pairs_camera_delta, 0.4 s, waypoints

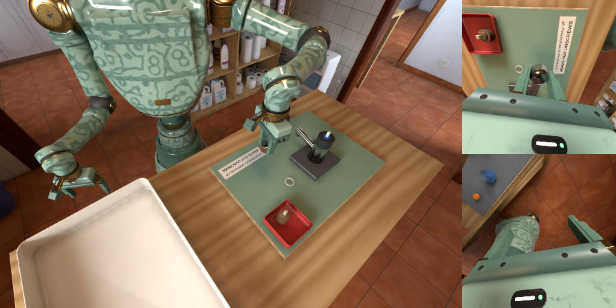R -527 142 791, -3 63 78, -99 11 -12, 110. L 107 -25 640, -3 63 78, -43 -71 56, 33. Base. Camera 1505, 3 -63 -78

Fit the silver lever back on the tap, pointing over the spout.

R: position x=+0 y=+0 z=+0 | L: position x=+41 y=-25 z=-9 rotation rx=+0.8 ry=-15.3 rz=-19.6 grip=-10
